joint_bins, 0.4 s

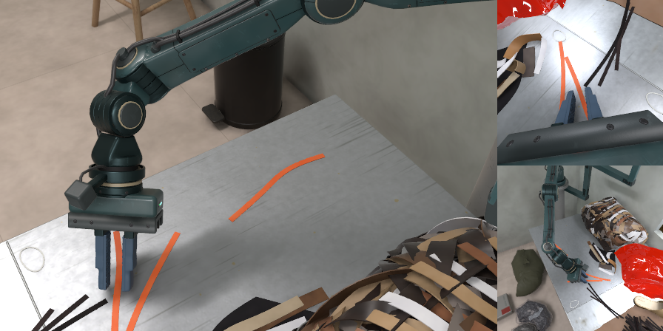R joints -39 86 37 -47 38 138, 404 548 21, -27 53 -80, 89 46 0, 20. Camera 38 809 686, 36 -58 -73, -85 -53 0

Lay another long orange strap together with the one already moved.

128 132 124 128 128 128 45
